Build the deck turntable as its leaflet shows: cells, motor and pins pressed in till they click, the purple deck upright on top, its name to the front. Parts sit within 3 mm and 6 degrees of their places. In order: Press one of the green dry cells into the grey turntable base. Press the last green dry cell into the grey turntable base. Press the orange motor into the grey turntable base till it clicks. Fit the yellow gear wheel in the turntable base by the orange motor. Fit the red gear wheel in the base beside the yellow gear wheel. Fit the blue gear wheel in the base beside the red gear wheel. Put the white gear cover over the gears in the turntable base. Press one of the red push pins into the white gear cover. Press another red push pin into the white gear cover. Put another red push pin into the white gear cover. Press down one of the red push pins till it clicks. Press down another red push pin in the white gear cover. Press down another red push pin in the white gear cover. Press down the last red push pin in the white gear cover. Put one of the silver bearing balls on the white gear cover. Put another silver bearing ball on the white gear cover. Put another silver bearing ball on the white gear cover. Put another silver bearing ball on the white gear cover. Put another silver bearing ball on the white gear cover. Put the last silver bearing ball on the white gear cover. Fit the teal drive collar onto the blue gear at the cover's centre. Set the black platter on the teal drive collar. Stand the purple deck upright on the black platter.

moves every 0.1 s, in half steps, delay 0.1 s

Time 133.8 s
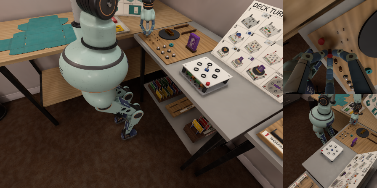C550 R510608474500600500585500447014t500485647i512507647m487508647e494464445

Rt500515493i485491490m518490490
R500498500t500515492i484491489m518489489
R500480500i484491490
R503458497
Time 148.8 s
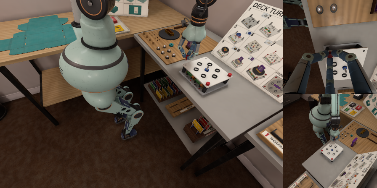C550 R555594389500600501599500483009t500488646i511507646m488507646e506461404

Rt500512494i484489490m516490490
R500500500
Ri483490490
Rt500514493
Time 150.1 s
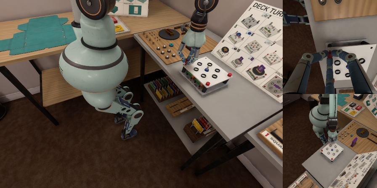C550 R554597385500600500599500484010t500488646i511506647m488506646e508462402

R500512500
R500510500t500515492i481488488m518489489
R500506500500500502500t500517491i479487486m520488487
Rt500519489i477486483m522487484
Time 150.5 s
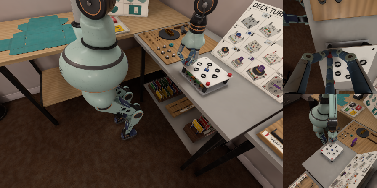C550 R554599385500600500599500484010t500488646i511506646m488506646e509463401

Ri477486484
hold
R500502500t500514493i483489489m517490490
R500506500t500513493i484490490m515491491
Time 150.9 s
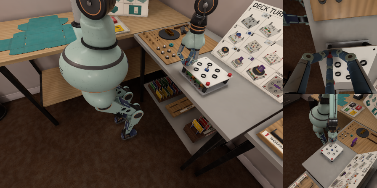C550 R554599385499600500599500484009t500488646i511506646m488506646e510463402

R500510500t500515492i482489488m518490489
R500516500t500517490i480487486m520488486
R500520500t500519489i477486484m522487484
R500518500m522487485
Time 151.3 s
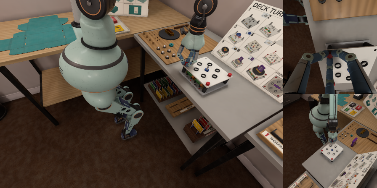C550 R554600385500600500599500484009t500488646i511506646m488506646e510464401

R500514500i477487484
R500510500
R500504500
R500502500
hold
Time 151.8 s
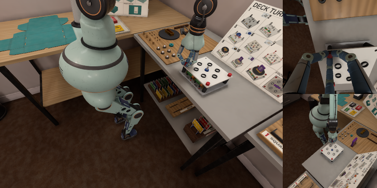C550 R554601386499600500599500484009t500488646i510506646m488506646e511464401

hold
Rt500511494i485491491m514492492
Rt500502499i497498499m503499499
Rt500498500i501501500m499501500
Rt500497500i503502500m497502500
R500504500t500492500i508504500m494504500
Rt500479500i519511500m483510500
Rt500483500i521512500m480512500
Rt500491500i519511500m481511500
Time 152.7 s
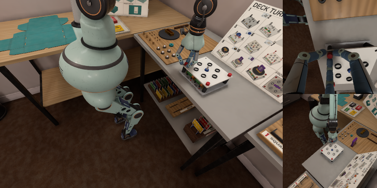C550 R554601386500600500599500484028t500476646i518510646m481511646e511464401

Ri513507500m487508500
hold
Ri497498501
Ri493496501m499501501
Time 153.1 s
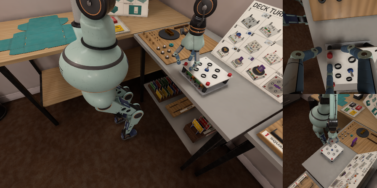C550 R554601386500600500599500484062t500467646i537521646m464521645e511464401

Ri492496500m501500501
Ri495497500m503499501
Rm504498501
Rm505497501
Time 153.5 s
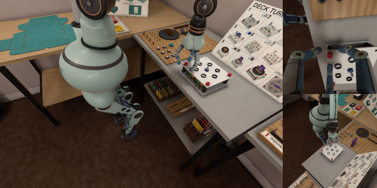C550 R554601385500600499599500484057t500467646i530517646m464521646e511464401

Rm506497501
Ri497500500m506497501
Rm506497501
Rm506497501
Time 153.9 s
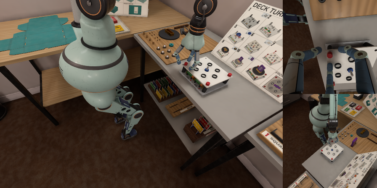C550 R554601385500600499599500484054t500467646i530516647m467519647e511464401

R500498500i496501499m506497500
R498480500
R495462495500506500500i499500500
R483454486500518500500i501500500m500500499
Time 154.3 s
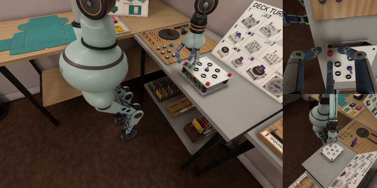C550 R554597385500600499599500483048t500467646i527517646m473516647e509463402

R472458477502528500500m499500499
R466468471502532500500i501500500
R464480471500532500500
R464488469500534500500
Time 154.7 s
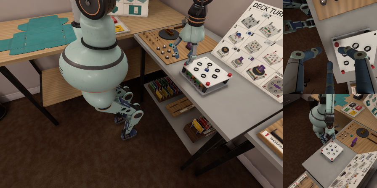C550 R548589380500600500593500463049t500467646i528517646m472516646e500458401

R466490469500534500500
R466494469500534502500
R466494469498534501500
R466496469498534501500
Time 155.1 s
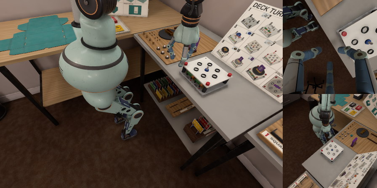C550 R540587373500600500580500440049t500467646i528517646m472516646e495455400

R466498469500534500500
R464500469500534500500
R464502469500534500500
R464502471500534500500
